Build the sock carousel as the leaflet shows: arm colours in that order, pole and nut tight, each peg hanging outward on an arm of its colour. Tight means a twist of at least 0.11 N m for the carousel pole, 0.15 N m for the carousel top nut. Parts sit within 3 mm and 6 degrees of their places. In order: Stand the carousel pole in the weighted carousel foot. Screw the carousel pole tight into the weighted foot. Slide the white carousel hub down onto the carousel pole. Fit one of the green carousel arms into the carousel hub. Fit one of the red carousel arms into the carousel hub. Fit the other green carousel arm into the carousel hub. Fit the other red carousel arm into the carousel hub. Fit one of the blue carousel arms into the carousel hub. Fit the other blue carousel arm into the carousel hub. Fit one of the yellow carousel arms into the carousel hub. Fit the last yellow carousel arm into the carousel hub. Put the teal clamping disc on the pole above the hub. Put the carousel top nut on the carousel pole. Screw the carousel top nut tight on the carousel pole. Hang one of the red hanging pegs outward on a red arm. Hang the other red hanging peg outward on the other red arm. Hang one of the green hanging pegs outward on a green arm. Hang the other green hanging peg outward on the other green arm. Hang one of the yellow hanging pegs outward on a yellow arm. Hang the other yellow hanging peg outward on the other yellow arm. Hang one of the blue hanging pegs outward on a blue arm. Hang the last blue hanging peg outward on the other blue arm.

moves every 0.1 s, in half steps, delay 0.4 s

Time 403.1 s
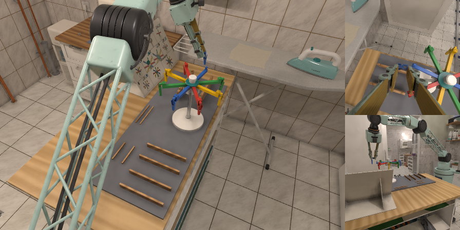C546 R538644493541591490467505406027e471571387

hold
hold
hold
hold
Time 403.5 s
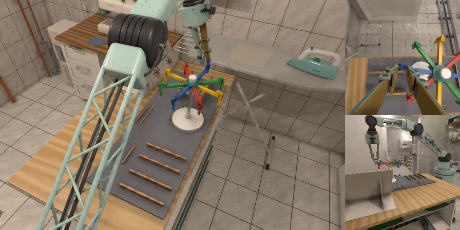C546 R541649486529594482444502417027e480577388

R499502502
R497506500
R497510500
R500510500
R502510501501498498500
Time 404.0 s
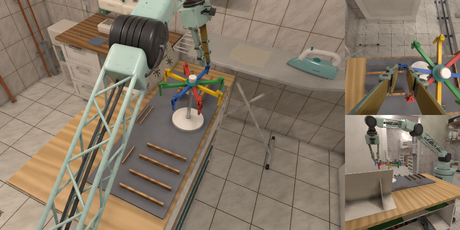C546 R541649485529594482443501418027e480577389

R500510500
R497512500
R500514500
R500510500
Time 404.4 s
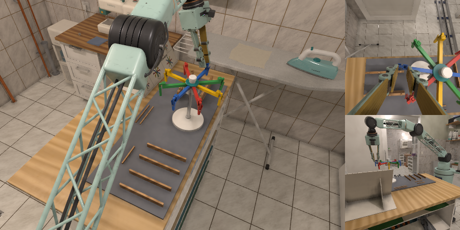C546 R541651485529594482444501417027e480577389

R500510500
R500508500
hold
hold
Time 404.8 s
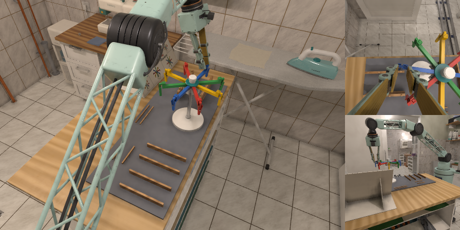C546 R540653485530594482444502417027e479576388

R500502500500500500515
R500502500500500500513
hold
hold
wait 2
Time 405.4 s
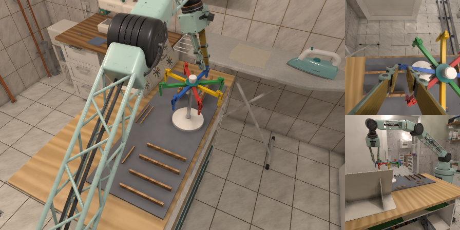C546 R540655486530594482444502417027e480576388

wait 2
R487458497
R473416492499500502500
R465394470
R468404450497502500500
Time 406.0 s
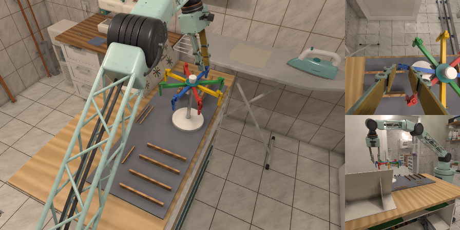C546 R540655486530594482444502417040e480576388

R465402430
R463402426
R465406427499500502500
R471418437
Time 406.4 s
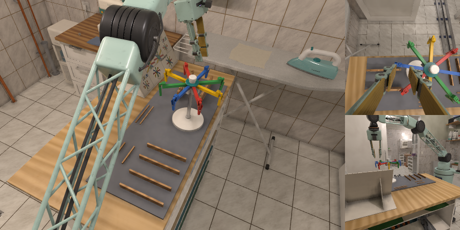C546 R535638481529594482444501417040e477570385

R479440456
R486462472499502502500
R494484488
hold
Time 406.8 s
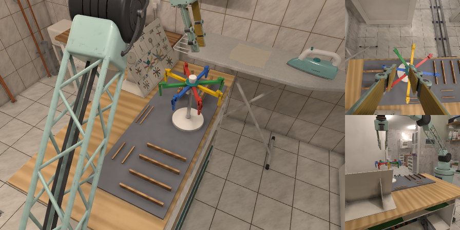C546 R527618466530594483445502417040e470549369

hold
hold
hold
hold
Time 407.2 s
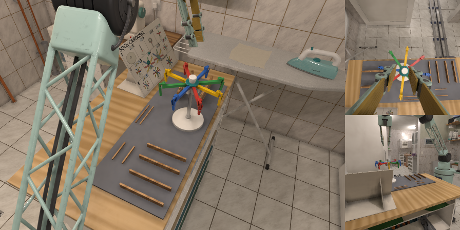C546 R525610460530594483444503417040e468541362

hold
hold
hold
hold
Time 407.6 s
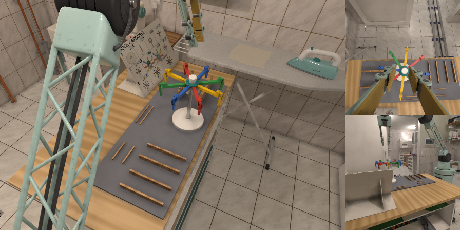C546 R525611461529594482444502417040e468542363

hold
hold
hold
hold
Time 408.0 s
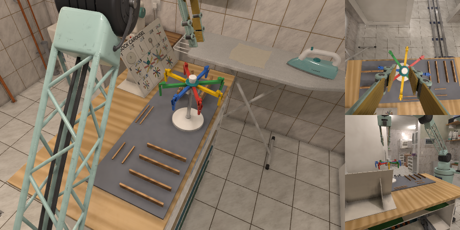C546 R525611461529594482444502417040e468542363

hold
hold
hold
hold
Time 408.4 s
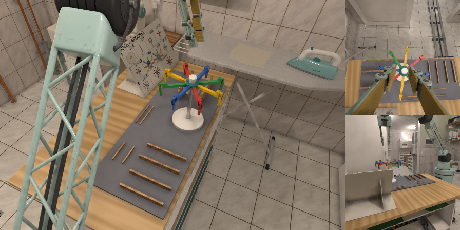C546 R525611461529594482444502417040e468542363

done
